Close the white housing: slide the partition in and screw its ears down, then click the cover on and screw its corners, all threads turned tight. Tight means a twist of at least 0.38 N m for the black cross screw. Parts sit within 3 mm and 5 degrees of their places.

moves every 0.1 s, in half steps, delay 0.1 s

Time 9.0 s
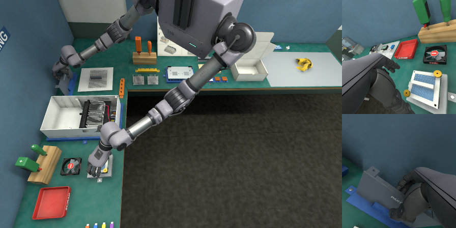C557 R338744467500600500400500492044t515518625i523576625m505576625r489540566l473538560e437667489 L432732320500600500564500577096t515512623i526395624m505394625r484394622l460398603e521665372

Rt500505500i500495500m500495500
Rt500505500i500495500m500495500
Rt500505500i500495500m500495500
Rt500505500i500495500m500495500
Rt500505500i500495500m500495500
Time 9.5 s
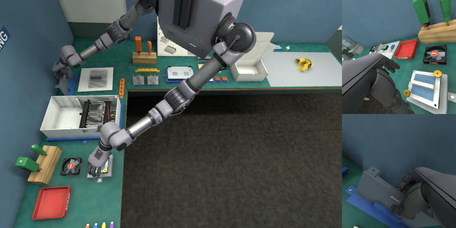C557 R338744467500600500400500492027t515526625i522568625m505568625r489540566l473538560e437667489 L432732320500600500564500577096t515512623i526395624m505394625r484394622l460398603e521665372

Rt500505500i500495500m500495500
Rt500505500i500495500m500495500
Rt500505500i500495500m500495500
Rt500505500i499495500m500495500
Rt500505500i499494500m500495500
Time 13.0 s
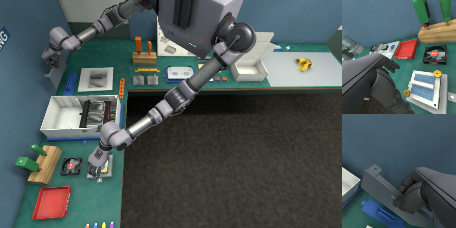C557 R348707449504600501401504491000t515540624i521553625m505552624r488542556l472539551e435660502 L432732320500600500564500577096t515512623i526395624m505394625r484394622l460398603e521665372

R549502410500498496500
R551502407502498494500
R550502408502498494500
R550500408502498494500
R549500410
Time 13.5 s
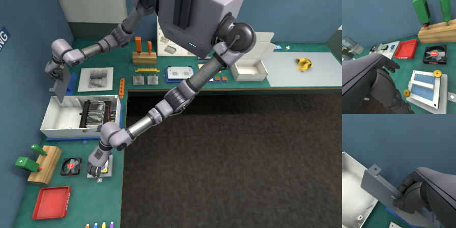C557 R362707425508600502401508489000t515540624i521553625m505552624r488542556l472539551e444675477 L432732320500600500564500577096t515512623i526395624m505394625r484394622l460398603e521665372

R548502407502498497500
R548504412503498495500
R547502413502498494500
R545500415500498496500
R536500433500498496500
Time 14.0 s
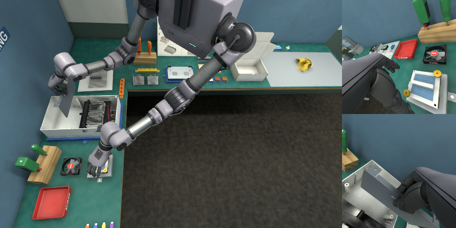C557 R373708403512599504401512488000t515540624i521553625m505552624r488542556l472539551e452679455 L432732320500600500564500577096t515512623i526395624m505394625r484394622l460398603e521665372

R526502453
R511500479
hold
hold
hold
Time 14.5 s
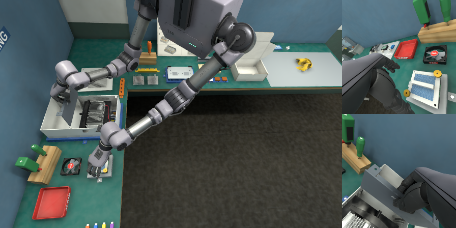C557 R379708393514599504402514487000t515540624i521553625m505552624r488542556l472539551e457679445 L432732320500600500564500577096t515512623i526395624m505394625r484394622l460398603e521665372

R500500500
hold
R501504498503500499500
R500510496509498501500
R500516493510498499500
R502524494507500500500
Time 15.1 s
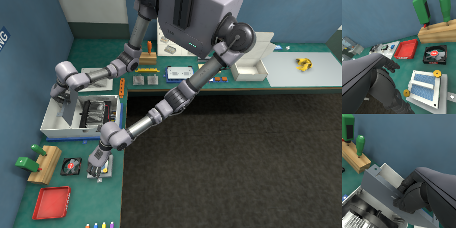C557 R379709393514599507402514487000t515540624i521553625m505552624r488542556l472539551e457678443 L432732320500600500564500577096t515512623i526395624m505394625r484394622l460398603e521665372

R500524496
R500520496
R498516499496500500500
R500514504490500501500
R499512509490500501500
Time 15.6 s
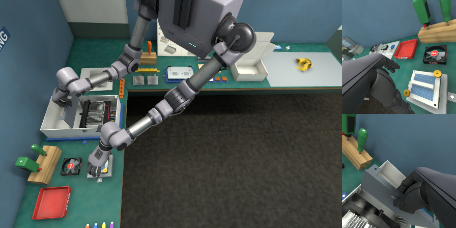C557 R380714391514599509402515487000t515540624i521553625m505552624r488542556l472539551e458678442 L432732320500600500564500577096t515512623i526395624m505394625r484394622l460398603e521665372

R500508507
R500504504498500499500
R499502502498500499500
hold
R500498500
